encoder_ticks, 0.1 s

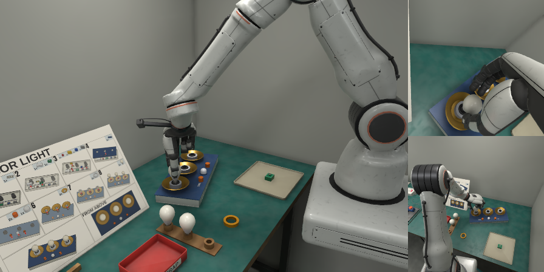R joints -9 27 114 -72 45 103, 632 -20 110, 1 1 -100, 54 -84 0, 52, tips 21 28 176, 34 101 178, 8 102 178, -14 60 82, -31 58 74. Torso joints 576. Base. Camera 151 775 594, 39 -84 -37, -91 -41 -1
1943,2353,3345,1225,2563,3225,52,21,28,176,34,101,178,8,102,178,-14,60,82,-31,58,74,576,0,0,2048

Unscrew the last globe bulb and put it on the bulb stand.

1917,2430,3215,1319,2799,3252,54,21,29,176,34,103,178,8,103,178,-14,57,88,-30,57,80,576,0,0,2048
